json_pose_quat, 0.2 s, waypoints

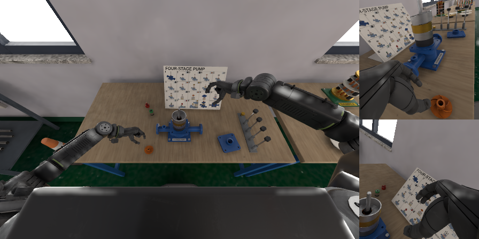R 511 -147 1126, 3 41 -91, 90 38 20, 53, tips 13 6 104, 20 72 105, 6 72 105, -8 34 56, -18 33 50. L 395 221 892, -31 -39 -87, -75 67 -3, 17, tips 13 -19 104, 13 -60 105, 6 -36 62, -8 -34 56, -18 -33 50. Base. Head 0 57. Camera 123 0 1536, 54 0 -84, 0 -100 0
{"right": {"position": [0.511, -0.147, 1.126], "rotation": [0.102, -0.524, -0.825, -0.185], "gripper": 0.053, "thumb": [0.013, 0.006, 0.104], "index": [0.020, 0.072, 0.105], "middle": [0.006, 0.072, 0.105], "ring": [-0.008, 0.034, 0.056], "little": [-0.018, 0.033, 0.050]}, "left": {"position": [0.395, 0.221, 0.892], "rotation": [0.229, 0.392, -0.883, 0.118], "gripper": 0.017, "thumb": [0.013, -0.019, 0.104], "index": [0.013, -0.060, 0.105], "middle": [0.006, -0.036, 0.062], "ring": [-0.008, -0.034, 0.056], "little": [-0.018, -0.033, 0.050]}, "base": [0.000, 0.000, 0.000], "head": [0.000, 0.999]}

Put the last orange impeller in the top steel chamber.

{"right": {"position": [0.513, -0.207, 1.155], "rotation": [0.084, -0.579, -0.777, -0.235], "gripper": 0.054, "middle": [0.006, 0.073, 0.105], "ring": [-0.008, 0.034, 0.055], "little": [-0.018, 0.033, 0.049]}, "left": {"position": [0.387, 0.216, 0.871], "rotation": [0.238, 0.372, -0.891, 0.102], "thumb": [0.012, -0.019, 0.104], "index": [0.013, -0.061, 0.105], "middle": [0.006, -0.037, 0.062], "ring": [-0.008, -0.034, 0.055], "little": [-0.017, -0.032, 0.050]}}
